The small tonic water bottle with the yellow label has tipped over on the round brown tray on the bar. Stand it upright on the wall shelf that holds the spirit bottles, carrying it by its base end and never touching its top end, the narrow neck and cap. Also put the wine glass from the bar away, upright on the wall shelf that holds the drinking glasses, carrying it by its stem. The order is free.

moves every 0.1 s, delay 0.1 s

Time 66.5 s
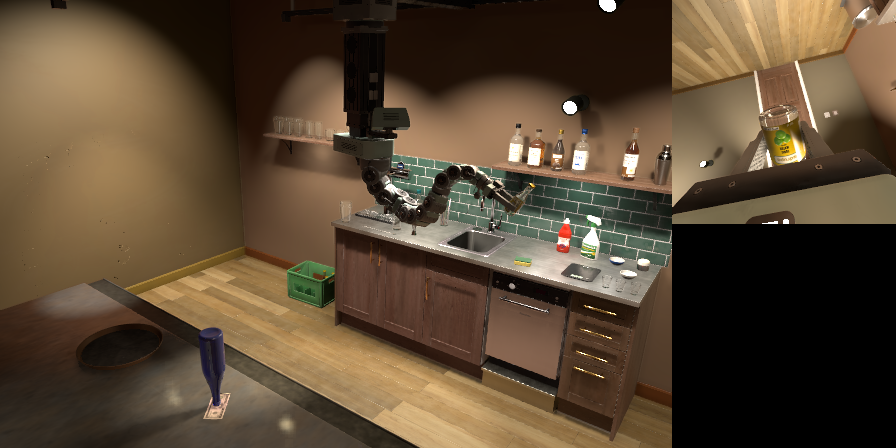C518 R701660788569547445562500578053e616670837

B563505569
B566506572
B568506574
B570506576
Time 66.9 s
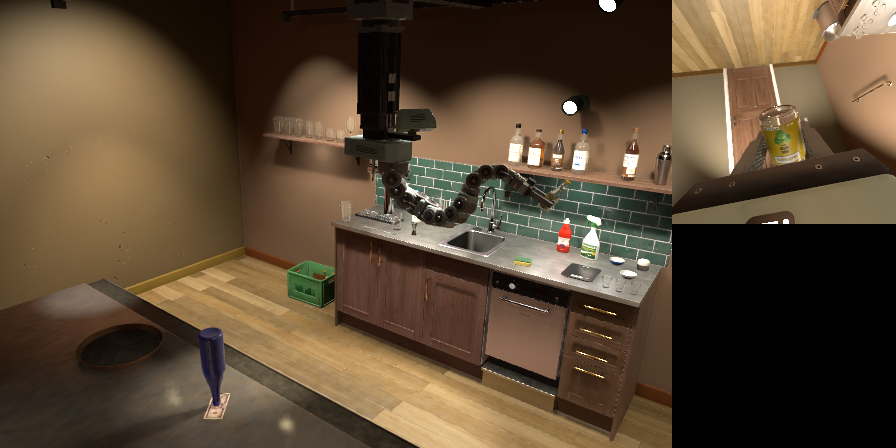C518 R746660805579547461544500590053e651670835

B571507578
B572507580
B573507580
B573507579
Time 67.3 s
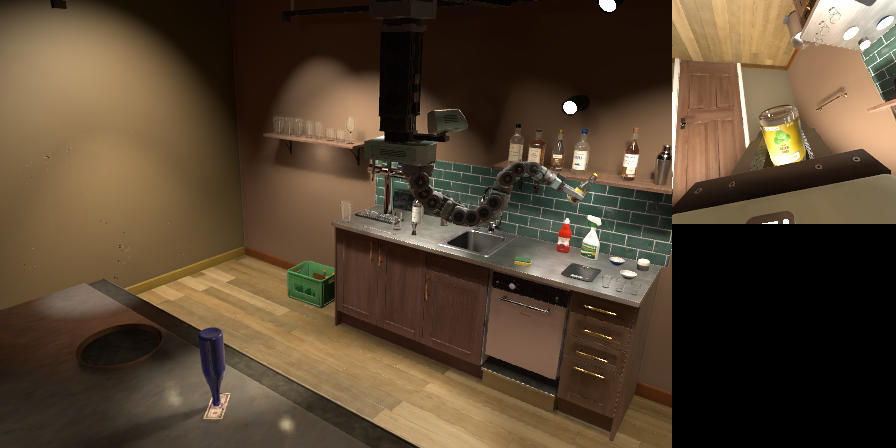C518 R790660834586547481522500598053e691670841

B573507579
B571507578
B570506576
B568506574
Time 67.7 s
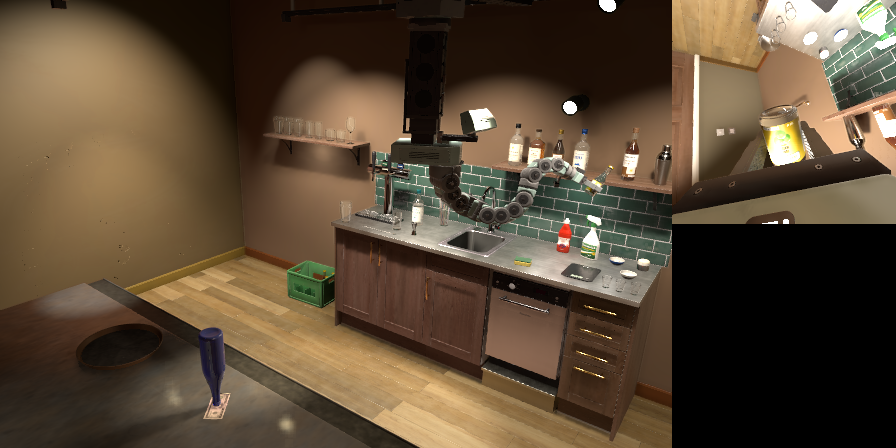C518 R826660873588547502498500600053e729670856

B565506571
B562506568
B559505564
B555504560
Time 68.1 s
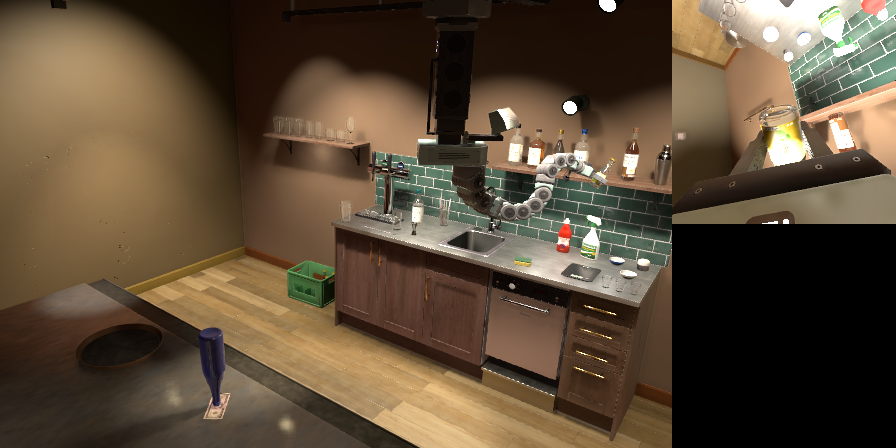C518 R850660914586547521477500597053e759670877

B551503556
B546503551
B541503545
B536502540
